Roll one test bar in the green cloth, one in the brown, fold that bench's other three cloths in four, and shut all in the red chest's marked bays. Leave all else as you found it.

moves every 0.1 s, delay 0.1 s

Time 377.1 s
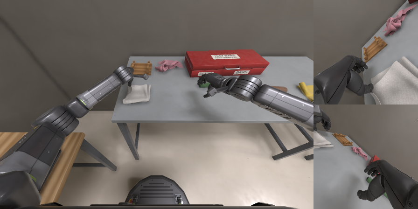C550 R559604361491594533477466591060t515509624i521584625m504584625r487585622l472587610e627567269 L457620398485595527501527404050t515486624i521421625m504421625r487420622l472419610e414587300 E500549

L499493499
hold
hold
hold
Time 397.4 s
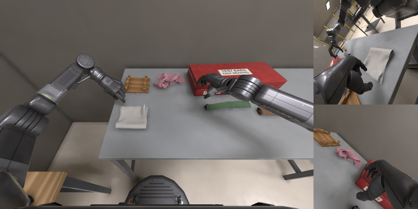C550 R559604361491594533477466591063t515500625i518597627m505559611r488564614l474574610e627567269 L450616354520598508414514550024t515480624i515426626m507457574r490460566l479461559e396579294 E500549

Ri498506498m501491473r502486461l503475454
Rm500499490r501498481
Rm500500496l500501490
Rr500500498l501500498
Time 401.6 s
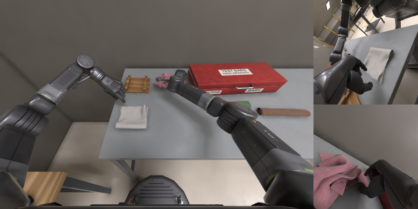C551 R537628409521587545529450582018t515524624i516571625m506543574r490540566l479539559e569588305 L450616353520598508414514550024t515480624i515426626m507457574r490460566l479461559e396579293 E500549

R502502506t501511498i501487497m500500498r500501498l500500499
R502502506t502523493i503475492m500500497r500500497l500500497
R502501505t504533487i505468486m500500497r500500497
R503499505t502523490i503479490m500500497r500500497l501500497
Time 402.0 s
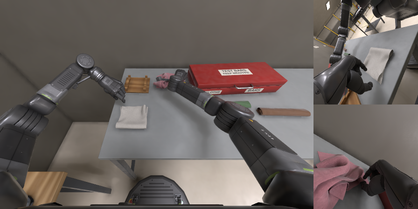C551 R537630412521587545529451582000t516539620i518554621m506543572r490540564l479539557e566587305 L450616353520598508414514550024t515480624i515426626m507457574r490460566l479461559e396579293 E500549

R503499505t502518493i503484494m500500497r500500497
R503499504t503521490i504481491m500500497r500500497l500500498
R504499503t503521490i504481491m500500497r500500497l500500498
R503499502t502517493i503485494m500500497l500500498
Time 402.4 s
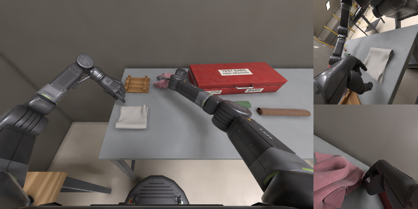C551 R538630414522587545529450582000t515540621i517553622m506544568r490540560l479539555e564587306 L450616353520598508414514550024t515480624i515426626m507457574r490460566l479461559e396579293 E500549

Rt502511497i502490497m500500497r500501497l500501498
Rt501507499i500495499m500500497l500501498
Rt500504500i498497500
Rt500501500i499499500m500501498r499501499l500501499
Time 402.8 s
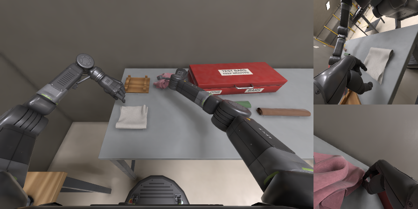C551 R539630415521587545529450582000t515540622i517554623m506544564r491541557l479540552e564586306 L450616353520598508414514550024t515480624i515426626m507457574r490460566l479461559e396579293 E500549

Ri499500500m500501500r499502500
Rt501500500i499501500m500500502r499501501l500500501
Rt500499501m500500503r500500503l500499502
Rt500498501i500501501m500500504r500499503l501499503
Rt500501500i500499500m500500504r500499503l501499503
Rt501507498i501493498m500500502
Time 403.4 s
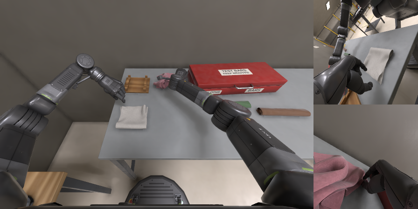C551 R539630415521587545529450582000t515538624i516556624m506544566r490541559l478540553e564586306 L450616353520598508414514550024t515480624i515426626m507457574r490460566l479461559e396579293 E500549

Rt500498501i499503501m500500502r500500502l500500502
Rt500502501i500500501m500500506r500499505l500499505
Rt500503499i500498499m500499505l500499504
Rt501511496i502489496m500499500r500501500l501500500
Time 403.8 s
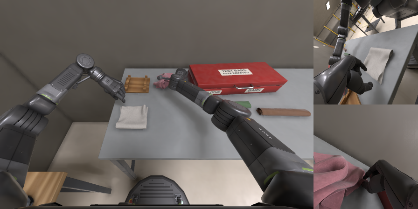C551 R539630415521587545529450582000t515538624i516556625m506544571r490541563l479539557e564586306 L450616353520598508414514550024t515480624i515426626m507457574r490460566l479461559e396579293 E500549

Rt502516494i503484494m500500497r500500497
Rm500500497r500500497l501501497
Rm500500497r500500497l501500497
Rm500500497r500500497
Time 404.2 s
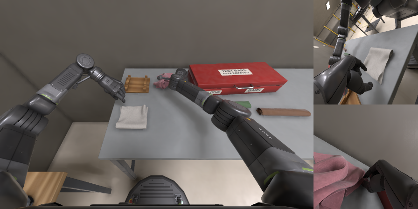C551 R539630415521587545529450582000t515540624i517554625m506543570r490540562l479539557e564586306 L450616353520598508414514550024t515480624i515426626m507457574r490460566l479461559e396579293 E500549

Rt502516494i502485494m500500497l500500498
Rm500500497r500501497l500500498
Rm500500497l500500498
Rt502517493m500500497r500501498l500501498
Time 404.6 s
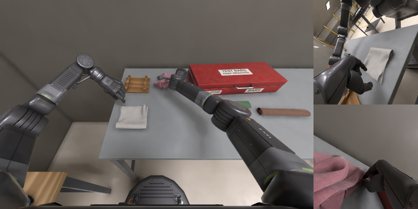C551 R539630415521587545529450582000t515540624i518553625m506543567r490540559l479540554e564586306 L450616353520598508414514550024t515480624i515426626m507457574r490460566l479461559e396579293 E500549

R500496498501500500500m500501498r500501498
R500493497m500501498l500501499e503497502
R499489496501500499500r499501499l500501499e504495502
R499485496502500499500m500501499r499501499e505495502
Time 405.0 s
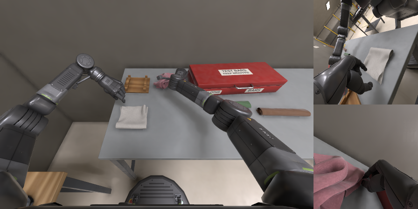C551 R538629414522586546529450581000t515541624i518554625m506544564r490542557l479541552e565586306 L450616353520598508414514550024t515480624i515426626m507457574r490460566l479461559e396579293 E500549

R497484495l500501499
R497483494502500500500t502516494
R496479491503499500500
R496477488503497500500
